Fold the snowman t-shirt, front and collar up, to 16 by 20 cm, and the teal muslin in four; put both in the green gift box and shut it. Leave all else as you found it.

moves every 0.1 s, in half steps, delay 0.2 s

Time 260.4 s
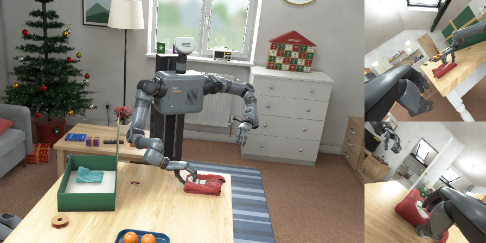C520 R525723658555583493583445491043t517517624i526577625m506577625r485576621e447708743 L596702734482587455522548585027t517475624i526431624m506431624r485431621e619659861

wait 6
Rt500499501
hold
hold
hold
hold
Rt500498500
Rt500498499
hold
hold
hold
hold
R500504500503500506500t501500500m500499500r500498500
R501506499504500513500t500505500i500497500m500498500r501494500
R501506499502500514500t501512499i499493499m500496499
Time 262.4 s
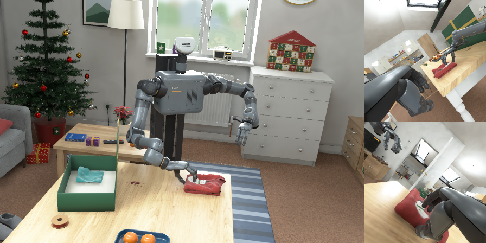C520 R525724658553584494584446490043t517517623i526577625m506576625r485576621e447708743 L596702734482587455522548585027t517475624i526431624m506431624r485431621e619659861

R503504500502500511500t501520496i499488498m500494498
R503504500501500510500t502527492i499484496m500491497r500497500
R503504500501500507500t502519495i499489498m500492499r500496500
R501504499t501507499r500495500
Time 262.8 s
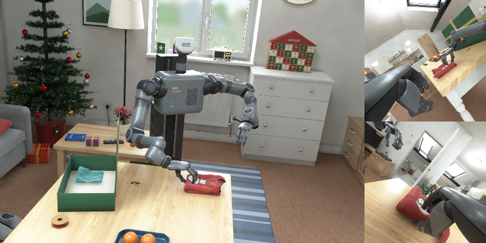C520 R526725658545589495589455489015t518536620i525565623m506570623r485570621e447706741 L596702734482587455522548585027t517475624i526431624m506431624r485431621e619659861

R503504500t500499502i500498501m500497501r500494500
R503504500500500497500t500497502r501494500
R503504500499500496500t500496501i500499500
R503504500497500494500t500495501i500501500r500499500
